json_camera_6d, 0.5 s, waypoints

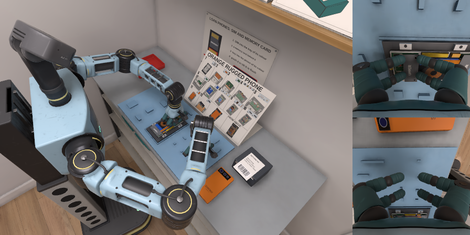R 95 165 930, -1 63 78, -79 48 -39, 22, tips 19 -19 109, 19 19 109, -19 19 109, -19 -20 109. L -10 24 1096, -1 62 78, -78 48 -40, 17, tips 19 16 109, 19 -17 109, -19 -17 109, -19 16 109. Base. Camera 900, 1 -63 -78
{"right": {"position": [0.095, 0.165, 0.930], "rotation": [0.616, 0.618, -0.489, -0.788, 0.476, -0.391], "gripper": 0.022, "thumb": [0.019, -0.019, 0.109], "index": [0.019, 0.019, 0.109], "middle": [-0.019, 0.019, 0.109], "ring": [-0.019, -0.020, 0.109]}, "left": {"position": [-0.010, 0.024, 1.096], "rotation": [0.624, 0.619, -0.478, -0.781, 0.482, -0.396], "gripper": 0.017, "thumb": [0.019, 0.016, 0.109], "index": [0.019, -0.017, 0.109], "middle": [-0.019, -0.017, 0.109], "ring": [-0.019, 0.016, 0.109]}, "base": [0.000, 0.000, 0.000]}

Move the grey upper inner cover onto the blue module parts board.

{"right": {"position": [0.095, 0.164, 0.930], "rotation": [0.616, 0.618, -0.489, -0.788, 0.476, -0.391], "gripper": 0.022, "thumb": [0.019, -0.020, 0.109], "index": [0.019, 0.020, 0.109], "middle": [-0.019, 0.020, 0.109], "ring": [-0.019, -0.020, 0.110]}, "left": {"position": [-0.009, 0.017, 1.089], "rotation": [0.625, 0.617, -0.477, -0.780, 0.483, -0.397], "gripper": 0.002, "thumb": [0.019, 0.009, 0.105], "index": [0.019, -0.008, 0.103], "middle": [-0.019, -0.008, 0.103], "ring": [-0.019, 0.007, 0.103]}, "base": [0.000, 0.000, 0.000]}
